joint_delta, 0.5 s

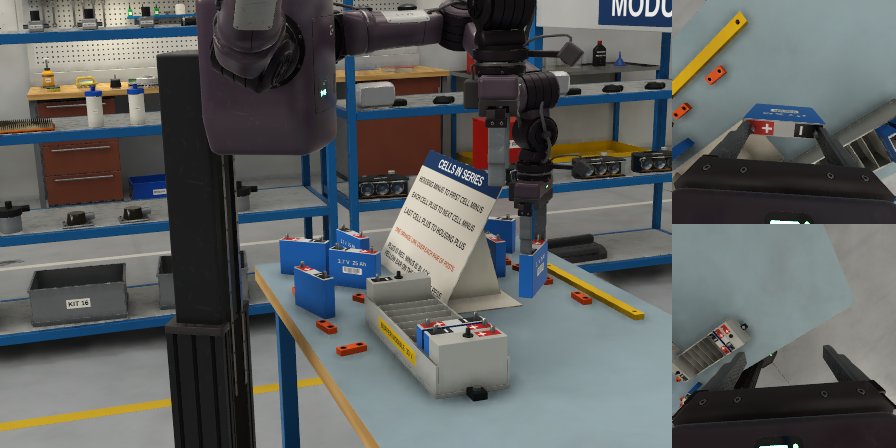R joints 152 56 -147 102 -84 29 121, 454 -380 417, 0 0 -100, 0 -100 0, 110. L joints 95 34 -117 93 -65 2 -44, 495 168 173, 1 0 -100, -24 -97 0, 95. Torso joints 922. Base. Camera 507 -1556 638, -22 95 -24, 98 22 -3

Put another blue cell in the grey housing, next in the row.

R501498501498498503498500 L532363526615482493485490 T498 B500500500
